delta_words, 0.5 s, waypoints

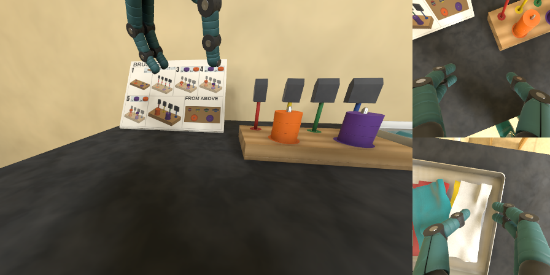R 733 49 251, 37 93 4, 8 1 -100, 39, tips 0 -29 146, 12 27 147, -12 28 146. L -38 -41 240, 21 91 36, 85 1 -53, 92, tips 0 55 145, 12 -54 147, -12 -54 147. Base. Head 0 20. Camera 158, 0 34 94, 100 0 0

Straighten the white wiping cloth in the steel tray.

R right 0 cw 1 open 1t500500500i500500500m500500500 L right 0 open 1t500500500i500500500m500500500 B500500500
